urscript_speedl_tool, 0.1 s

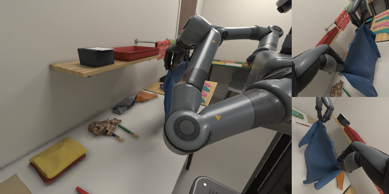R 268 149 852, -22 98 3, -96 -21 -18, 0, tips 15 40 123, 24 50 125, 6 50 125, -13 47 121. L 134 146 638, -11 97 19, 27 22 -94, 0, tips 15 -42 124, 24 -53 126, 6 -51 126, -13 -47 121. Base. Camera 1317, 1 43 90, 100 -2 0

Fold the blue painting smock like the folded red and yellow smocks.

speedl(in_tool([0.000, 0.000, 0.000, 0.00, 0.00, 0.00]), a=5) # right
rq_move(255) # right
set_thumb([0.000, 0.000, 0.000]) # right
set_index([0.000, 0.000, 0.000]) # right
set_middle([0.000, 0.000, 0.000]) # right
set_ring([0.000, 0.000, 0.000]) # right
speedl(in_tool([0.000, 0.000, 0.000, 0.00, 0.00, 0.00]), a=5) # left
rq_move(253) # left
set_thumb([0.000, 0.000, 0.000]) # left
set_index([0.000, 0.000, 0.000]) # left
set_middle([0.000, 0.000, 0.000]) # left
set_ring([0.000, 0.000, 0.000]) # left
set_base([0.000, 0.000, 0.00])
